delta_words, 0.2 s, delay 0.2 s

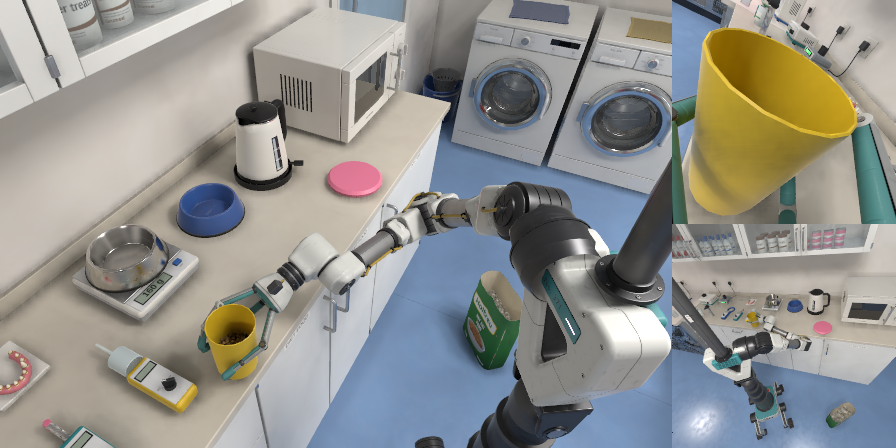R -243 814 506, -71 26 -65, -67 0 74, 48, tips 0 -69 201, 13 7 198, 0 7 198. Base. Camera 1798, 1 68 73, 100 -1 0

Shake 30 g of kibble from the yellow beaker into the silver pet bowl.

R left 21 up 100 away 20 tipaway 1 tipleft 1 close 15t500517502i502497500m507481494 B500500500
